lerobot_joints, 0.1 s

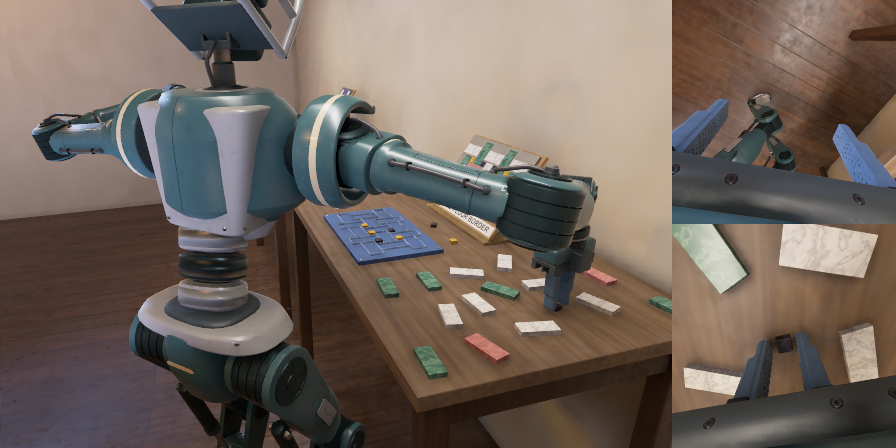R joints 103 109 -115 107 -98 79 -59, 263 -550 20, -1 0 -100, 86 -52 0, 27. L joints 133 100 -119 127 -88 104 -90, 293 411 151, 0 0 -100, 86 -50 0, 110. Torso joints 400. Base. Camera -614 -585 485, 81 47 -36, 49 -87 -3
{"right_j1.pos": 102.6, "right_j2.pos": 109.0, "right_j3.pos": -114.9, "right_j4.pos": 107.0, "right_j5.pos": -97.8, "right_j6.pos": 79.2, "right_j7.pos": -59.3, "right_grip.pos": 24, "left_j1.pos": 132.9, "left_j2.pos": 99.7, "left_j3.pos": -119.3, "left_j4.pos": 127.4, "left_j5.pos": -87.5, "left_j6.pos": 104.5, "left_j7.pos": -90.5, "left_grip.pos": 100, "t1.pos": 399.8, "forward.pos": 0.0, "left.pos": 0.0, "turn_left.pos": 0.0}

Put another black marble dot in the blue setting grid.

{"right_j1.pos": 102.5, "right_j2.pos": 109.0, "right_j3.pos": -115.0, "right_j4.pos": 106.9, "right_j5.pos": -97.9, "right_j6.pos": 78.9, "right_j7.pos": -59.3, "right_grip.pos": 24, "left_j1.pos": 132.9, "left_j2.pos": 99.7, "left_j3.pos": -119.3, "left_j4.pos": 127.4, "left_j5.pos": -87.5, "left_j6.pos": 104.5, "left_j7.pos": -90.5, "left_grip.pos": 100, "t1.pos": 399.8, "forward.pos": -0.1, "left.pos": 0.1, "turn_left.pos": 0.0}
